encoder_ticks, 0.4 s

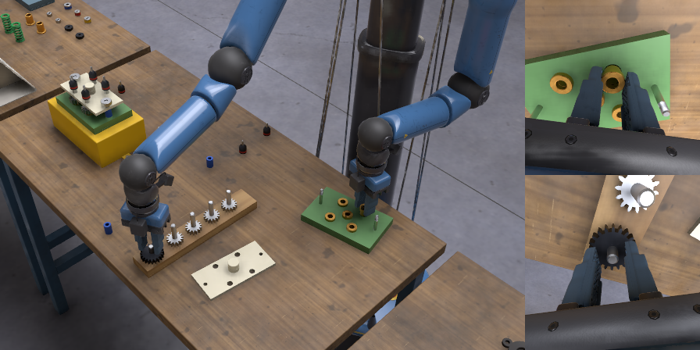R joints 17 40 42 0 -82 -19, 628 -382 62, 0 0 -100, -3 100 0, 28. L joints -33 -7 108 0 -100 -6, 339 47 51, 0 0 -100, 63 78 0, 24. Torso joints 804. Base. Camera 1497 181 1215, -69 -24 -68, -32 95 0
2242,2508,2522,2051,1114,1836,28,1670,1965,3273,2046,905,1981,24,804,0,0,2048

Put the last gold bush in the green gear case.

2241,2522,2476,2051,1145,1837,28,1671,1965,3264,2046,914,1981,0,804,0,0,2048
